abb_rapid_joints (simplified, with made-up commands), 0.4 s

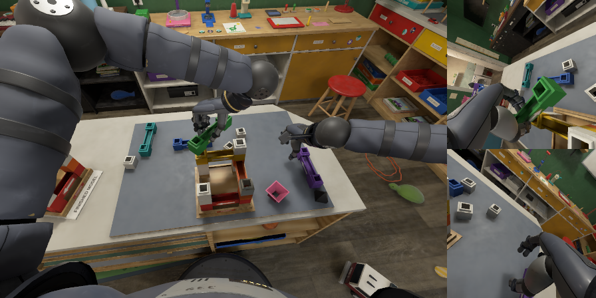R joints 91 54 -112 117 43 -53 73, 523 -194 101, 0 0 -100, 98 18 0, 51, tips 15 13 124, 24 80 125, 6 80 126, -10 40 66, -21 39 59. L joints 108 6 -113 92 95 -110 128, 471 75 214, -29 22 -93, -56 -83 -1, 22, tips 15 -28 124, 24 -66 125, 7 -66 125, -10 -43 56, -22 -42 51. Torso joints 627. Base. Head 4 53. Camera 124 5 610, 60 4 -80, 7 -100 0
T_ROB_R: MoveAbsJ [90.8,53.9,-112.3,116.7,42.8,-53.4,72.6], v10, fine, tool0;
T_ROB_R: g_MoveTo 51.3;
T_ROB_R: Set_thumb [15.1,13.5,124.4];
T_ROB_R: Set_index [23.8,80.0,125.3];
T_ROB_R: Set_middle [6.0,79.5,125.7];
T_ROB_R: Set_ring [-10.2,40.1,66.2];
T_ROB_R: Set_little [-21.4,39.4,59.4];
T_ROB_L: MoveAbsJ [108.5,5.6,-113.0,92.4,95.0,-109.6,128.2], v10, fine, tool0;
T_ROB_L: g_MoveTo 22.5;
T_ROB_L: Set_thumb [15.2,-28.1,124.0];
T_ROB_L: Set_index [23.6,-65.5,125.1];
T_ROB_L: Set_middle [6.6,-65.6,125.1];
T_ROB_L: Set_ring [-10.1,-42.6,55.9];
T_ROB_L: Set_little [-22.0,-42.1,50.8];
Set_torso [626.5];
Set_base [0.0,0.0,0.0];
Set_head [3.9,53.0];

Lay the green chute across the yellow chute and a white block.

T_ROB_R: MoveAbsJ [91.0,53.9,-112.3,116.8,43.0,-53.5,72.5], v10, fine, tool0;
T_ROB_R: g_MoveTo 51.7;
T_ROB_R: Set_thumb [15.1,13.6,124.4];
T_ROB_R: Set_middle [6.0,79.5,125.8];
T_ROB_R: Set_ring [-10.3,40.2,65.5];
T_ROB_R: Set_little [-21.0,39.5,59.5];
T_ROB_L: MoveAbsJ [114.7,5.8,-119.1,92.6,121.6,-106.8,153.8], v150, fine, tool0;
T_ROB_L: g_MoveTo 7.8;
T_ROB_L: Set_thumb [17.0,-51.9,115.5];
T_ROB_L: Set_index [22.5,-54.0,121.3];
T_ROB_L: Set_middle [5.9,-53.0,120.3];
T_ROB_L: Set_ring [-10.6,-42.1,56.3];
T_ROB_L: Set_little [-21.3,-41.3,51.2];
Set_torso [625.4];
Set_head [3.7,53.0];
